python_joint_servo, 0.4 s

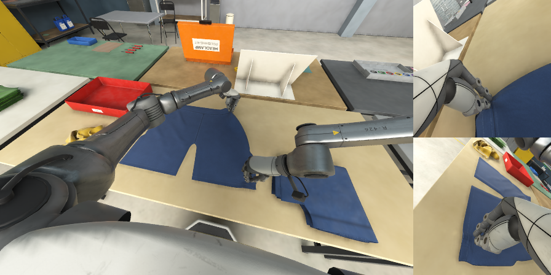R joints 85 65 -106 133 -123 26 -154, 368 -107 60, 0 0 -100, 25 97 0, 0, tips 18 46 134, 26 58 136, 6 55 135, -11 57 132. L joints 64 25 -55 68 70 -56 -9, 780 16 50, 0 0 -100, -55 83 0, 0, tips 17 -42 135, 27 -54 136, 2 -54 136, -11 -49 130. Torso joints 715. Base. Head 13 52. Camera 130 16 586, 60 14 -79, 22 -98 0
right.servo_j([1.490, 1.128, -1.845, 2.325, -2.139, 0.450, -2.694])
right.gripper.move(0.000)
right.move_thumb(0.018, 0.046, 0.134)
right.move_index(0.026, 0.058, 0.136)
right.move_middle(0.006, 0.055, 0.135)
right.move_ring(-0.011, 0.057, 0.132)
left.servo_j([1.119, 0.434, -0.958, 1.192, 1.225, -0.982, -0.159])
left.gripper.move(0.000)
left.move_thumb(0.017, -0.042, 0.135)
left.move_index(0.027, -0.054, 0.136)
left.move_middle(0.002, -0.054, 0.136)
left.move_ring(-0.011, -0.049, 0.130)
torso.move(0.715)
base.move(0.000, 0.000, 0.000)
head.move(0.221, 0.902)

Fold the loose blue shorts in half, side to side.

right.servo_j([1.409, 1.130, -1.773, 2.337, -2.224, 0.504, -2.610])
right.gripper.move(0.054)
right.move_thumb(0.013, 0.015, 0.133)
right.move_index(0.026, 0.087, 0.135)
right.move_middle(0.007, 0.084, 0.136)
right.move_ring(-0.011, 0.084, 0.132)
left.servo_j([1.119, 0.434, -0.958, 1.193, 1.225, -0.982, -0.158])
left.move_thumb(0.022, -0.076, 0.118)
left.move_index(0.020, -0.035, 0.127)
left.move_middle(0.005, -0.042, 0.130)
left.move_ring(-0.011, -0.051, 0.132)
head.move(0.219, 0.902)
